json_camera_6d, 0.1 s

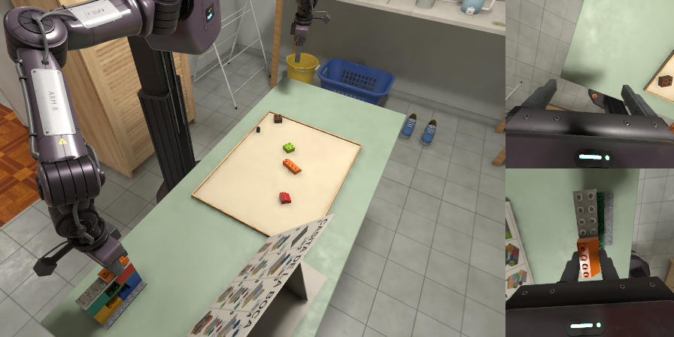R -316 219 691, -1 67 74, -85 -39 34, 31. L 195 -487 1286, -1 68 74, -22 72 -66, 110. Base. Camera 795, 1 -68 -74
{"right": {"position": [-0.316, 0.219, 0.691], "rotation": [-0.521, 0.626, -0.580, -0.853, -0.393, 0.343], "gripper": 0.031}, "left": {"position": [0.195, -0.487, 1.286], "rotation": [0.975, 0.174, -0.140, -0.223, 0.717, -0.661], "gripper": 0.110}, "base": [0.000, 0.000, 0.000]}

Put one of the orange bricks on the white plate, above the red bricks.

{"right": {"position": [-0.316, 0.221, 0.693], "rotation": [-0.522, 0.626, -0.580, -0.853, -0.393, 0.343], "gripper": 0.000}, "left": {"position": [0.196, -0.487, 1.286], "rotation": [0.975, 0.174, -0.140, -0.223, 0.716, -0.662], "gripper": 0.110}, "base": [0.000, 0.000, 0.000]}
